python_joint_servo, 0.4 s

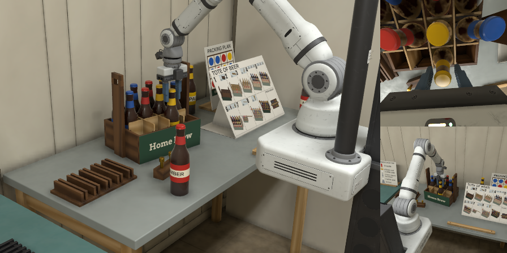R joints -1 42 92 0 46 10, 648 11 209, 0 0 -100, -14 -99 0, 46. Torso joints 602. Base. Camera -482 1273 733, 59 -72 -35, -77 -64 2
arm.servo_j([-0.021, 0.735, 1.606, -0.006, 0.801, 0.168])
arm.gripper.move(0.046)
torso.move(0.602)
base.move(0.000, 0.000, 0.000)

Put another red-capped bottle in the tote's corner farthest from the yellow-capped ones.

arm.servo_j([-0.021, 0.685, 1.591, -0.006, 0.867, 0.169])
